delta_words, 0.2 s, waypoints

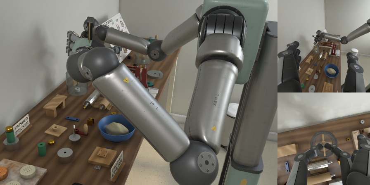R -304 595 1459, -39 89 22, 40 -5 91, 5, tips 0 -12 145, 23 91 138, 0 10 147, -23 92 138. L -119 288 833, -4 13 99, 99 11 3, 126, tips 0 76 145, 23 -74 147, 0 -74 147, -23 -74 147. Base. Camera 792, 3 47 88, 100 -6 0

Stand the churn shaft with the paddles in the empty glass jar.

R left 1 down 7 tipaway 0 close 5t500502499i500500500m500495498r500505496 L right 0 tipaway 0 B500500500
